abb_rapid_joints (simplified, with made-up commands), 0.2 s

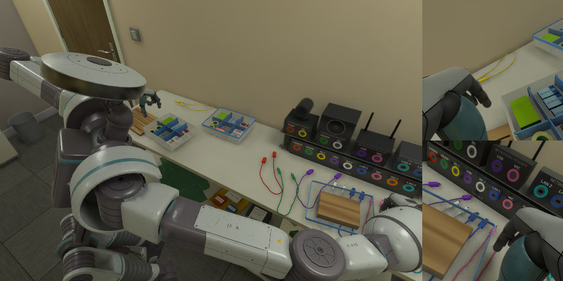R joints 107 48 -86 46 123 -62 -52, 900 -480 68, -9 12 -99, 75 66 1, 45, tips 22 13 153, 21 103 155, 9 55 93. L joints 93 131 -93 133 64 -28 48, 337 619 112, 7 -13 -99, -90 -43 -1, 60, tips 21 -3 153, 22 -112 155, 8 -54 93. Torso joints 430. Base. Camera 120 -690 943, 31 69 -65, 89 -44 -5
T_ROB_R: MoveAbsJ [106.7,48.3,-85.8,45.9,122.7,-62.5,-52.1], v10, fine, tool0;
T_ROB_R: g_MoveTo 45.3;
T_ROB_R: Set_thumb [21.6,13.1,153.4];
T_ROB_R: Set_index [21.1,102.9,154.8];
T_ROB_R: Set_middle [8.8,54.8,93.1];
T_ROB_L: MoveAbsJ [93.2,130.7,-92.9,132.9,64.1,-28.4,47.8], v10, fine, tool0;
T_ROB_L: g_MoveTo 60.1;
T_ROB_L: Set_thumb [21.5,-2.9,153.0];
T_ROB_L: Set_index [21.5,-112.3,155.0];
T_ROB_L: Set_middle [8.2,-54.3,93.2];
Set_torso [430.0];
Set_base [0.0,0.0,0.0];

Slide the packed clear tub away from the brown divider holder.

T_ROB_R: g_MoveTo 45.6;
T_ROB_R: Set_thumb [21.3,12.8,153.4];
T_ROB_R: Set_index [21.1,102.8,154.8];
T_ROB_R: Set_middle [8.8,54.8,93.2];
T_ROB_L: MoveAbsJ [94.1,129.7,-95.6,132.3,61.1,-27.1,48.7], v100, fine, tool0;
T_ROB_L: g_MoveTo 55.1;
T_ROB_L: Set_thumb [21.5,-11.9,153.0];
T_ROB_L: Set_index [21.5,-109.4,155.0];
T_ROB_L: Set_middle [8.2,-54.3,92.2];
